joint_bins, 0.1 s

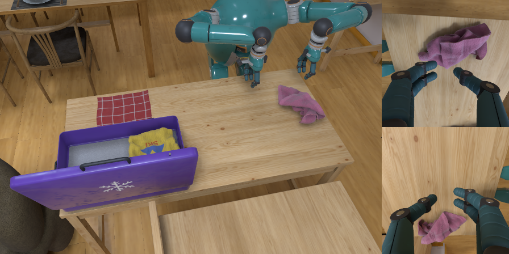R joints 141 67 -85 104 -65 94 68, 477 -130 188, -1 0 -100, -100 -1 1, 30, tips 0 -24 145, 12 23 147, -12 23 147. L joints 136 67 -78 106 -68 95 69, 479 128 188, 2 -1 -100, 100 -3 2, 29, tips 0 23 145, 12 -23 146, -12 -23 146. Torso joints 333. Base. Camera 1362 -614 1097, -60 14 -79, 22 98 1

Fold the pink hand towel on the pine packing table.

127 126 129 130 128 127 126 86 128 128 128 128 128 128 128 128 128 127 133 130 136 122 124 122 60 128 128 128 128 128 128 128 128 128 128 128 128 128
